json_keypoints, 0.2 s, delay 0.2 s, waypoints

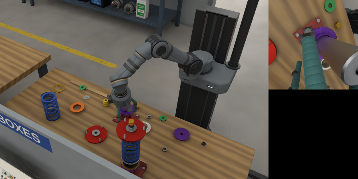R 503 -257 77, -24 -4 -97, -95 -19 25, 107. Base. Camera 1413 295 1159, -67 -36 -65, -49 87 2
{"arm": {"points": [532.1, -251.3, 193.5, 563.6, -244.4, 61.5, 442.5, -268.7, 93.0]}, "base": [0.0, 0.0, 0.000]}

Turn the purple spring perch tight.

{"arm": {"points": [529.3, -275.4, 192.8, 561.2, -282.5, 61.3, 442.2, -254.6, 91.2]}, "base": [0.0, -0.5, 0.000]}
